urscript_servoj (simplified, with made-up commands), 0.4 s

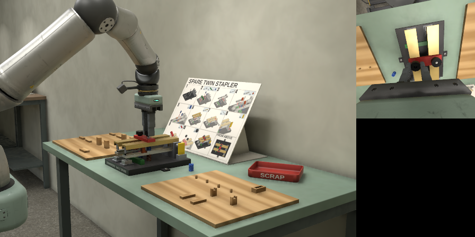R joints 33 47 64 97 -46 66 -133, 567 84 118, 1 0 -100, 7 100 0, 24. Torso joints 486. Base. Camera -118 -1070 373, 56 81 -16, 82 -57 0
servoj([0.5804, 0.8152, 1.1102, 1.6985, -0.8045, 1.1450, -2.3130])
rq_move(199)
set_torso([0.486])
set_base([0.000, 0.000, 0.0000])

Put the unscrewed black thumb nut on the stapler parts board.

servoj([0.6028, 0.7607, 1.1032, 1.6881, -0.7384, 1.1694, -2.2087])
rq_move(254)
